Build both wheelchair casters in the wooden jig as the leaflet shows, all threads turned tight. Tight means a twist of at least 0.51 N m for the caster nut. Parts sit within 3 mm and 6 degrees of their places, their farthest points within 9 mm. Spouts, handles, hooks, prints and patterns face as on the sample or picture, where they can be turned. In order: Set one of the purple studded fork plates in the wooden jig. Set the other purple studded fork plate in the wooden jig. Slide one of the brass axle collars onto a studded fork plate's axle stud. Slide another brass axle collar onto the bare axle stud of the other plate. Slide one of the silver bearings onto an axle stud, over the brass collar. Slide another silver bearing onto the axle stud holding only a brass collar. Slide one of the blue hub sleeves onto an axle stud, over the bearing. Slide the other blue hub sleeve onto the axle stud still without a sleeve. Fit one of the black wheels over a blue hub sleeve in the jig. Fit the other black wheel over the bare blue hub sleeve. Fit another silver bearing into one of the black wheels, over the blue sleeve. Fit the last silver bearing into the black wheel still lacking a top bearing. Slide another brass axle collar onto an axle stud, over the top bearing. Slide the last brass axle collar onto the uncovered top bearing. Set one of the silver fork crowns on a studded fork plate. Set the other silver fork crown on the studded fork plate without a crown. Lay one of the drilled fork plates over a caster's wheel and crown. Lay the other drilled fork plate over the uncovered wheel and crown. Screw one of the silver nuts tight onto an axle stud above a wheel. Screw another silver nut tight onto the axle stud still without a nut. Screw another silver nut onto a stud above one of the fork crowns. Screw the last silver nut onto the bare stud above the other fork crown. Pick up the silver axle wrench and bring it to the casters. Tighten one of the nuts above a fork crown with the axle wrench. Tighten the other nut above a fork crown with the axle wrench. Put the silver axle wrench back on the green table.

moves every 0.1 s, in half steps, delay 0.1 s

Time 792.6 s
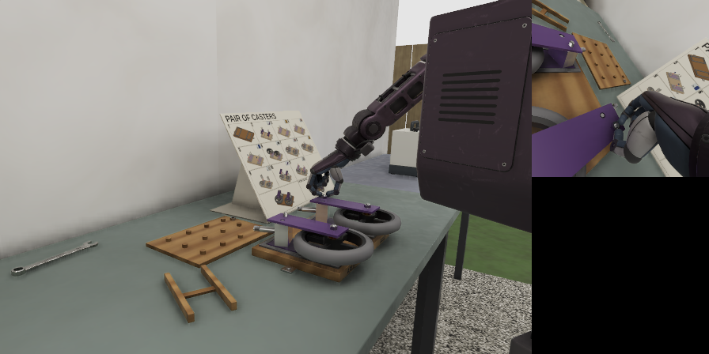C512 R539558462500600500402500519003t512527590i516547591m506538553r492534548l482534544e611470449

R500502496502556500500r500501499l500501499e558586517
R502502498504570500500
R500500498502586500500
R500502498502600500500
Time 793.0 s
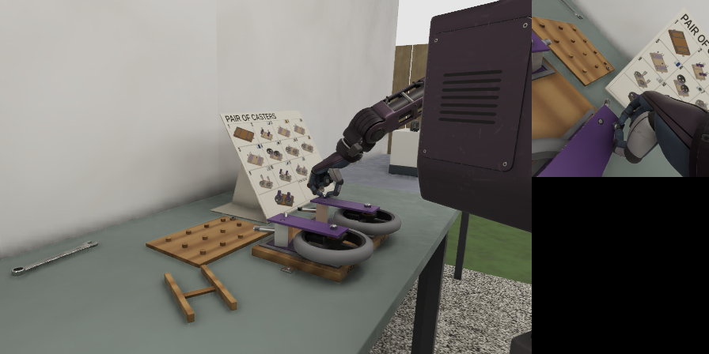C512 R540558462501600500418501557003t512527590i516548591m506538552r492535547l482535543e619482451

R500502496502610502500t505507497r500501500e432518504
R497502494502616500500e397478497
R495500494502618500500e374450485
R493500493504616498500e365442470
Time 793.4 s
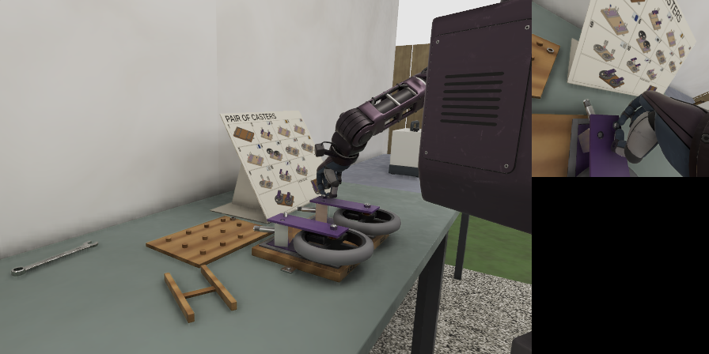C512 R541558462500600499482501598001t512528590i516546590m506538552r492536547l482535543e607485452

R493498495504596498500t504506498i501494498e388452466
R492498497502554498500
hold
Rt505506498i501494497
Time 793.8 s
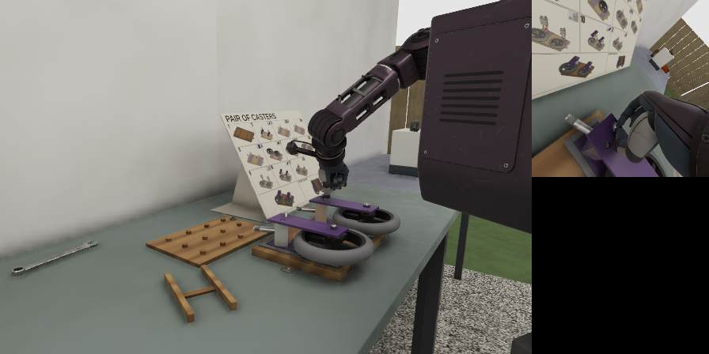C512 R541558461500600500535500594000t510530589i516545591m506538552r492536547l482535543e587476447

hold
hold
R490498499i501494497e491490495
Rt505502499i500498498m500499503r500500501l500500501e489486493
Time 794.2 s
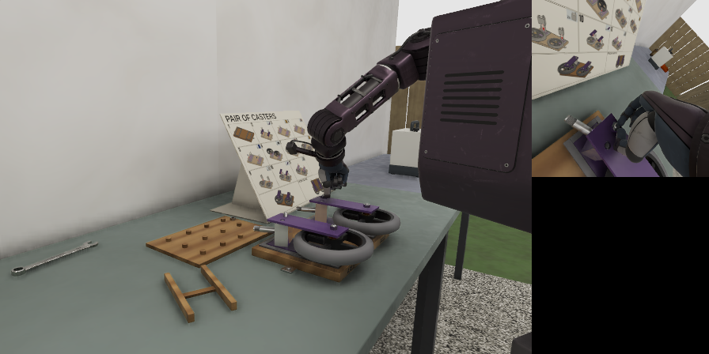C512 R541558461501600500535500594000t510531589i516545591m506538552r492536547l482535543e587475446

R490496499t505496501i499506500m500498506r500499506l500499503
R490498499502494500500t505493501i499510500m500499506r500499507l501498506
R490498501500462500500t505492502i499511501r500499506l500499504
R490498501500426500500t506492502i499506501m499500505r500499504e545484508
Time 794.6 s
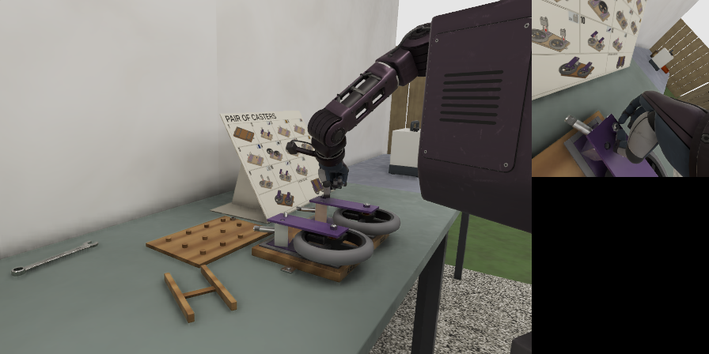C512 R541558461500600501531499595004t509528589i515552591m506536558r492534553l482533547e586474446

R492500499500404500500t508493501r500500501l500500501e574498517
R492500497500400498500t509494501r500500501l500500501e597528525
R496500498500402498500t501500500l501499502e613548526
R498500500500408500500t498502500l500500501e598544515
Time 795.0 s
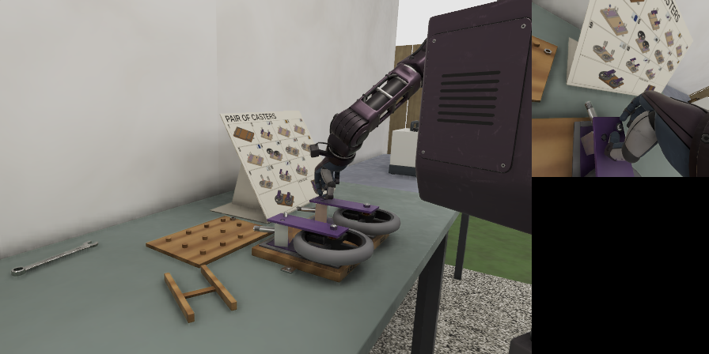C512 R539558461501600500468500595013t517520591i514556592m505536562r492534555l482533549e599475449

R498498500502440502500
R498498500l500500501
R498498498500494500500
hold
